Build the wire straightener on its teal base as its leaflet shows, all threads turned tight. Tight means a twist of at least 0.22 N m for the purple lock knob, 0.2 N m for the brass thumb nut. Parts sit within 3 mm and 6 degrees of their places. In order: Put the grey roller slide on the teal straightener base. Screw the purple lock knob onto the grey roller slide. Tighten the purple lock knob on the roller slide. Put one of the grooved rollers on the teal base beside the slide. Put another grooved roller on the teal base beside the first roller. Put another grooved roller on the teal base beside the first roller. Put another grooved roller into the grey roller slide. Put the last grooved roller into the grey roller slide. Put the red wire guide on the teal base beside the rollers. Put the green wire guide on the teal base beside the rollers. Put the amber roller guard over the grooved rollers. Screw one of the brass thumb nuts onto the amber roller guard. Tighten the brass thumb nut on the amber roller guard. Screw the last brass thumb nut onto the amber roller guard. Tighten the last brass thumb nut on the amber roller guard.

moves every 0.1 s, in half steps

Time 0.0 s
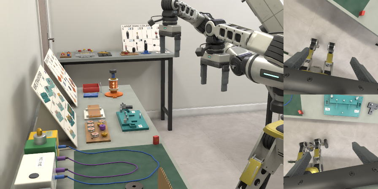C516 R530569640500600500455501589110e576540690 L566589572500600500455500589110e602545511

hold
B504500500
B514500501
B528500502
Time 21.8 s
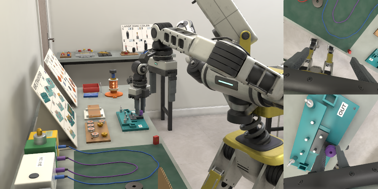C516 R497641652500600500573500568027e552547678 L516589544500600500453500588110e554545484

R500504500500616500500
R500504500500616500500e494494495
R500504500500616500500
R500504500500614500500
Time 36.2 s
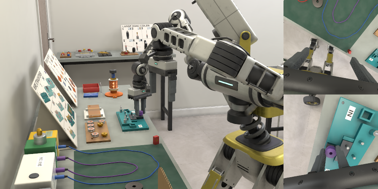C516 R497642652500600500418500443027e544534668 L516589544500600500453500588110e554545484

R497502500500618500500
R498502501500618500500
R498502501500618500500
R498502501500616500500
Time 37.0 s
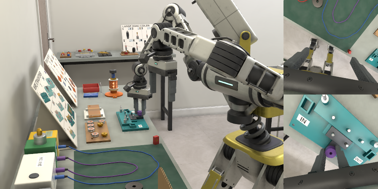C516 R497642652500600499413500550027e536527658 L516589544500600500453500588110e554545484

R498500501500498500510
R498500501500498500508
hold
hold
R502500499500496500500
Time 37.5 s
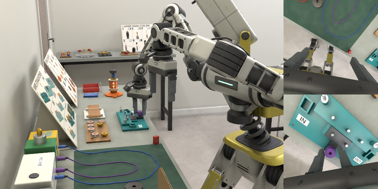C516 R496642652500600499413500549035e537527659 L516589544500600500453500588110e554545484

R502502499500462500500
R500502500500416500500
R500500500500388500500
R500500500500382500500
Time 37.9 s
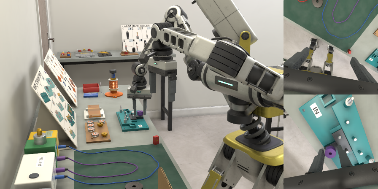C516 R496642652500600499401500511035e540530663 L516589544500600500453500588110e554545484

R501500502502382499500
R500500500503382500500
R500500500500382500500
R500500500500382500500
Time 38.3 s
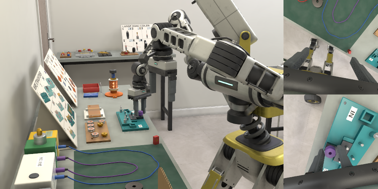C516 R496642652500600500436500423035e544535669 L516589544500600500453500588110e554545484

R501500502500382500500
R500500500500382500500
R500500500500382500500
R500500500500380500500
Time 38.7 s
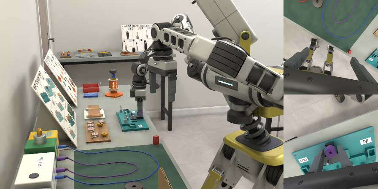C516 R496642652500600500506500400035e547540673 L516589544500600500453500588110e554545484

R500500500500380500500
R500500500500382500500
R500500500502382499500
R500502500502382499500
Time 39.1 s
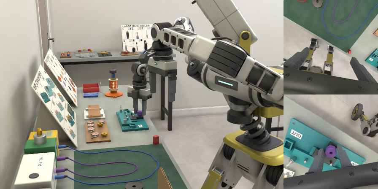C516 R496642652500600500587500450035e549543676 L516589544500600500453500588110e554545484

R500502500500382500500
R500500500500382500500e511518512
R500498500500382500500
R500500500500382500500
